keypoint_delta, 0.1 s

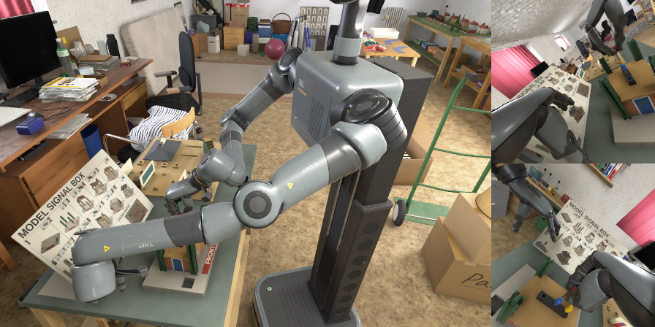R -192 631 638, -6 100 1, -99 -6 13, 1, tips 17 36 123, 24 53 124, 6 56 125, -13 42 57. L -332 674 492, -10 96 25, 34 27 -90, 96, tips 17 13 122, 29 -106 123, 6 -107 125, -18 -107 121. Base. Camera 829, 1 57 82, 100 -1 0

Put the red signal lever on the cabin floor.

R501523472495500498504501497t501515495i499493497m500491496r500499501 L500500500 B500500500
